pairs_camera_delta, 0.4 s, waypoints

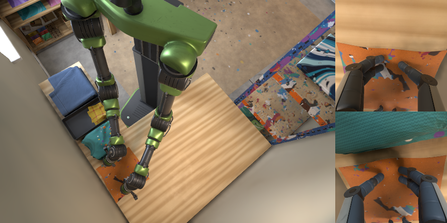R -346 321 1317, -7 29 95, 82 -52 22, 30, tips 0 -24 145, 12 23 146, -12 23 146. L -236 469 1280, -7 29 96, -82 52 -22, 30, tips 0 24 146, 12 -23 147, -12 -23 146. Base. Camera 1399, 7 -30 -95

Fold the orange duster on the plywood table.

R: position x=-1 y=+2 z=+8 rotation rx=-0.1 ry=-0.3 rz=+0.1 grip=+1 thumb thumb_x=+0 thumb_y=+0 thumb_z=+0 index index_x=+0 index_y=+0 index_z=+0 middle middle_x=+0 middle_y=+0 middle_z=+0 | L: position x=-1 y=+2 z=+8 grip=-1 thumb thumb_x=+0 thumb_y=+0 thumb_z=+0 index index_x=+0 index_y=+0 index_z=+0 middle middle_x=+0 middle_y=+0 middle_z=+0 | base forward=+0 left=+0 turn_left=+0.0
